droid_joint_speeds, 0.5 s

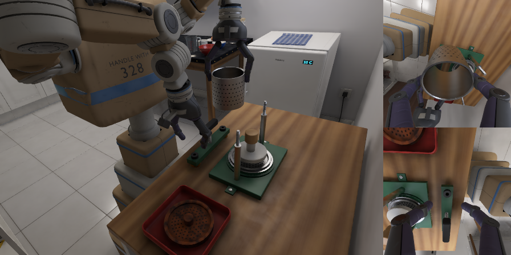R joints 114 16 -106 117 -62 13 14, 324 -87 96, -1 17 -98, -100 2 1, 57, tips 0 -37 146, 0 37 147. L joints 130 17 -98 110 -68 31 27, 344 78 224, 6 -19 -98, 95 30 0, 89, tips 0 54 146, 0 -51 147. Torso joints 455. Base. Camera 640 -469 459, -53 65 -54, 80 59 -9

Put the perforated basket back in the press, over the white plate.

[-0.11, -0.02, -0.07, -0.01, 0.04, -0.14, -0.04, 0.54, 0.000, 0.000, 0.000, 0.000, 0.000, 0.000, -0.09, -0.71, -0.40, -1.30, 0.06, 0.30, -0.61, 0.41, 0.000, 0.000, 0.000, 0.000, 0.000, 0.000, -0.002, 0.000, 0.000, 0.000]
